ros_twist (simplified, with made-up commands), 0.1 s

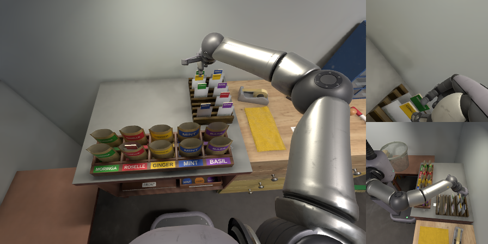R 661 -113 131, 0 0 -100, 100 0 0, 8, tips 13 25 104, 13 54 105, 5 36 62, -8 34 55. Base. Head -4 57. Camera 121 -6 594, 54 -4 -84, -7 -100 0

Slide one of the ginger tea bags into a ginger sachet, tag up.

twist: {linear: {x: 0.000, y: 0.001, z: -0.046}, angular: {x: 0.00, y: 0.00, z: 0.00}}
gripper: {position: 0.007}
thumb: {thumb_x: 0.000, thumb_y: 0.024, thumb_z: 0.000}
index: {index_x: 0.005, index_y: -0.026, index_z: 0.001}
middle: {middle_x: 0.000, middle_y: 0.000, middle_z: 0.000}
ring: {ring_x: 0.000, ring_y: 0.000, ring_z: 0.000}
cmd_vel: {linear: {x: 0.000, y: 0.000}, angular: {z: 0.00}}
head: {pan: 0.00, tilt: 0.00}
